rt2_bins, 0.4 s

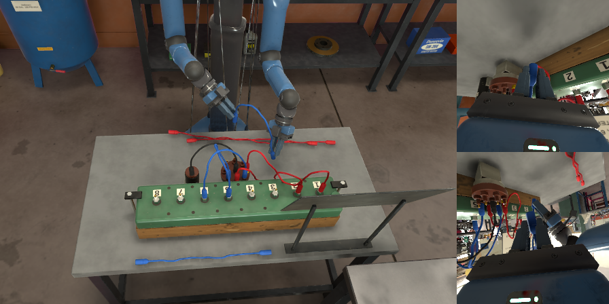R 454 118 1039, 34 76 -55, -91 42 1, 17. L 526 307 935, 51 -8 -86, 47 86 20, 18. Base. Camera 1413 214 2038, -61 -6 -79, -17 98 5

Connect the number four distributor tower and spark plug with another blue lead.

0 150 144 114 128 133 57 255 166 123 206 108 117 100 255 128 128 128
